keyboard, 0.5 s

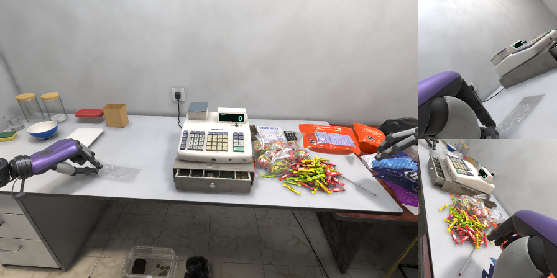R 730 518 623, -12 98 13, -65 -17 74, 168, tips 26 -19 216, 37 182 218, 7 183 219, -22 184 213, -49 181 180. L -516 638 791, 41 79 46, -53 62 -59, 0, tips 26 -68 218, 29 -93 221, 11 -79 109, -18 -75 98, -39 -73 89. Camera 680, 0 52 85, 100 0 0

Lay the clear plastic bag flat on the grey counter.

L> a1 r4 s1 z36 thumb -2 44 4 index -5 -48 4 middle 0 2 15 ring 0 4 16 little 1 5 14
